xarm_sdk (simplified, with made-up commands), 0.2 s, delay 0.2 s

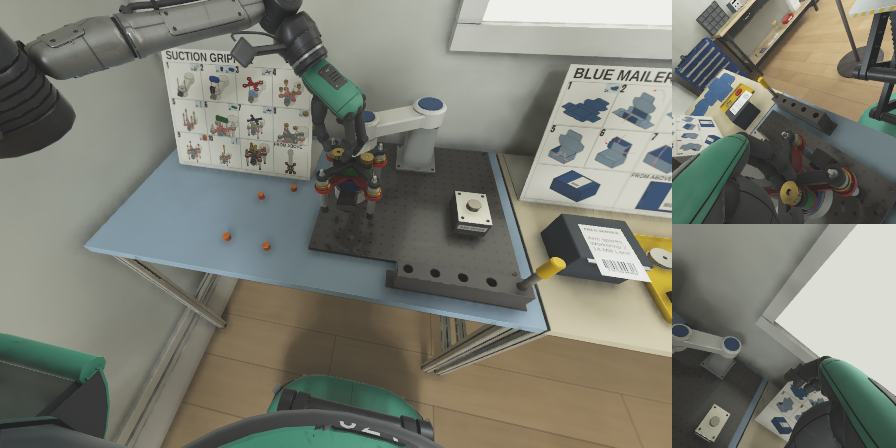R 478 -213 498, 0 0 -100, 100 0 0, 96, tips 15 -12 123, 21 106 124, 4 106 125, -13 107 122, -28 104 102. L 524 95 195, 1 1 -100, 36 93 1, 26, tips 16 -25 124, 25 -66 125, 6 -65 126, -10 -43 56, -22 -42 51. Base. Head 11 45. Camera 139 16 481, 59 14 -80, 19 -98 -3
right.set_servo_cartesian([478.0, -212.9, 497.5, 179.9, 0.2, 90.0])
right.set_gripper_position(850)
right.move_thumb(14.9, -12.0, 123.1)
right.move_index(21.1, 105.6, 124.2)
right.move_middle(3.9, 106.3, 125.3)
right.move_ring(-12.5, 106.7, 121.6)
right.move_little(-28.1, 104.4, 102.2)
left.set_servo_cartesian([523.7, 95.1, 194.9, 179.4, 0.4, 159.1])
left.set_gripper_position(227)
left.move_thumb(15.9, -25.1, 124.0)
left.move_index(25.2, -66.1, 125.4)
left.move_middle(5.6, -65.2, 125.5)
left.move_ring(-10.1, -42.8, 55.6)
left.move_little(-21.9, -41.8, 51.0)
base.move(0.0, 0.0, 0.0)
head.move(11.1, 44.9)

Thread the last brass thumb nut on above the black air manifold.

right.set_servo_cartesian([477.9, -212.9, 497.7, 179.9, 0.3, 90.0])
left.set_servo_cartesian([522.7, 94.9, 195.2, 180.0, 0.3, 208.1])
left.set_gripper_position(237)
left.move_thumb(16.0, -24.5, 124.0)
left.move_index(24.5, -66.2, 125.2)
left.move_middle(5.5, -65.9, 125.4)
left.move_ring(-10.2, -42.9, 55.5)
left.move_little(-21.4, -41.3, 51.4)
base.move(-0.1, 0.0, 0.0)
